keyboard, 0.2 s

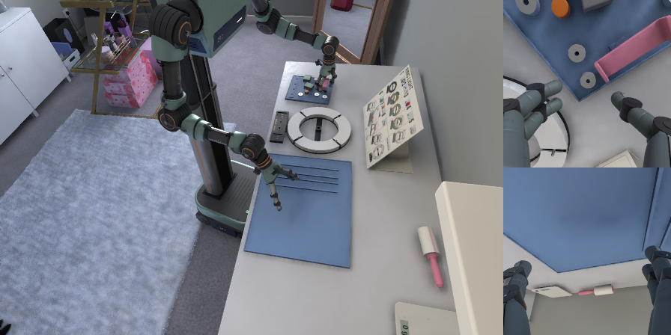R 53 984 685, 49 83 -25, 46 0 89, 126, tips 0 -75 146, 12 74 147, -12 74 147. L 307 1038 1377, 0 100 0, 82 0 58, 56, tips 0 37 145, 12 -36 147, -12 -37 147. Base. Camera 1121, -6 77 64, 100 8 0

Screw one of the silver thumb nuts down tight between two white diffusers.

L> d2 f25 w1 x22 thumb 0 -4 0 index 0 4 0 middle 0 4 0
